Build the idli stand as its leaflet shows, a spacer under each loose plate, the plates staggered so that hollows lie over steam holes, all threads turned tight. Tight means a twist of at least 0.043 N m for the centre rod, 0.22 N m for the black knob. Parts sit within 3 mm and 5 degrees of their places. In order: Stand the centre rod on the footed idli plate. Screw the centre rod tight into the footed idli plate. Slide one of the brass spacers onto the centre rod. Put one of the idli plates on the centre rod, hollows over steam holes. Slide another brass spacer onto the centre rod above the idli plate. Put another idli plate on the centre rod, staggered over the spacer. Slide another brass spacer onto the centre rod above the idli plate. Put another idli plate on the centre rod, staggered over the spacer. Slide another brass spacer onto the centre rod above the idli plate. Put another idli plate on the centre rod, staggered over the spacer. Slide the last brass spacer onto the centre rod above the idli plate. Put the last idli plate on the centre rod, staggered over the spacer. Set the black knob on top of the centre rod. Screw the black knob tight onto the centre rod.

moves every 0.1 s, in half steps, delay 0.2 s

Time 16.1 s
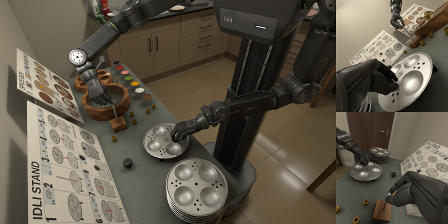C541 R438620404542590510524500403000t513530605i514546606m505536562r491534556l482533550e465553464 L505646375458590489587543522001t513467604i520454605m505453606r492466556l482467550e616599392

R503488501t501509498m500500497r500500498l501500498
R503486501
hold
Ri501491497m500500497r500500498l500500498 Lt501520504
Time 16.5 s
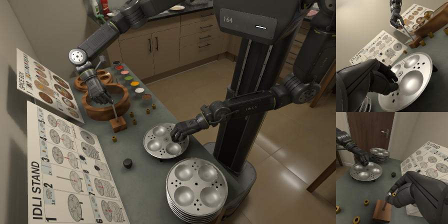C541 R438620405542590510524500403000t512531604i514546606m505536559r492534553l483533548e465553465 L505646375458590489587543522001t513467604i520454605m505453606r492466556l482467550e616599392

R503494498
R503496498
hold
Rm500501499r500501499l500501499 L504510500t501521502
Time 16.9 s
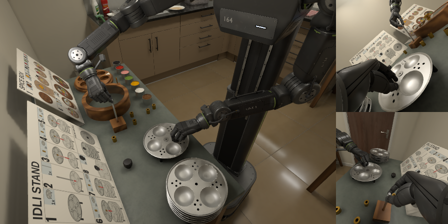C541 R438618405542590510524500403000t512531605i513546606m505537556r492534551l482533546e465552465 L506646375458590489587543522000t513467605i520454605m505453606r492466556l482467550e616599392

hold
hold
R503488501499500498500 Lt500520502
R504478502
R504466502
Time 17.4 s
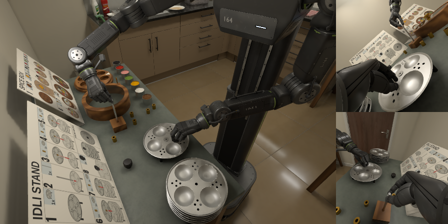C541 R438618404542590510524500403000t512531605i513546606m505538555r492535549l482534544e465552465 L506646375458590489587543522001t513467604i520454605m505453606r492466556l482467550e616599392

R504458500
R518456491
R540458481 Lt500519503
R568466469e497480534 L507510500
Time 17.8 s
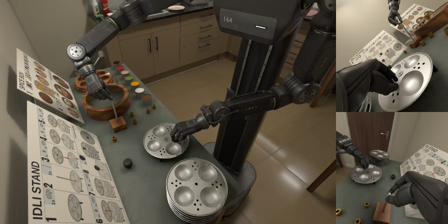C541 R438614405543590510523500403000t512531605i513546606m505538555r492535549l482534544e464550467 L505646375458590489587543522001t513468604i520454605m505453606r492466556l482467550e616599392

R589474458 Lt500518503
R601482451
R607488450 Lt499518503
R609494449 L505510501
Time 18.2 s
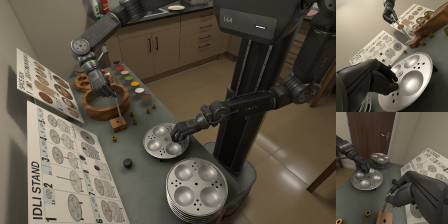C541 R446609401542590510524500403000t512531605i513546606m505538555r492535549l482534544e464547473 L505646375458590489587543522001t513467604i520454605m505453606r492466556l482467550e616599392

R611496447 Lt499518503
R610498446e498502489
R610500446
R608504447
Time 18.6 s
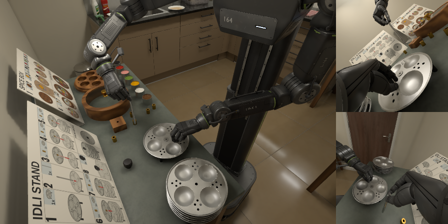C541 R463608393543590511524500403000t512531605i513546606m505538555r492535549l482534544e464547475 L506646375458590489587543522001t513467604i520454605m505453606r492466556l482467550e616599392

R609506449
R603508450
R596512454 Lt499517503
R578514463
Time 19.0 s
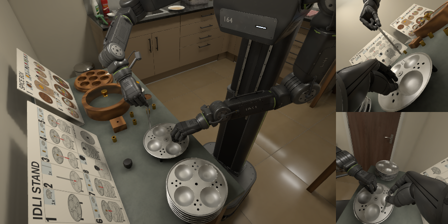C541 R480608384543590511524500403000t512531605i513546606m505538555r492535549l482534544e464548471 L506646375458590489587543522001t513467604i520454605m505453606r492466556l482467550e616599392

R556516473
R533512485
hold
Rt502508497r500501499 Lt500517503
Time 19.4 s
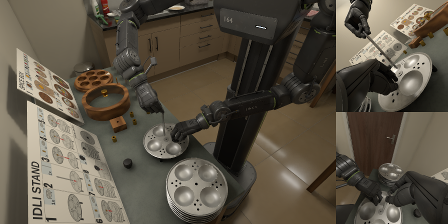C541 R493611378543590510524500403000t512531605i513546606m505538555r492535549l482534544e464551466 L506646375458590489587543522001t513467604i520454605m505453606r492466556l482467550e616599392

R504500500
hold
hold
hold
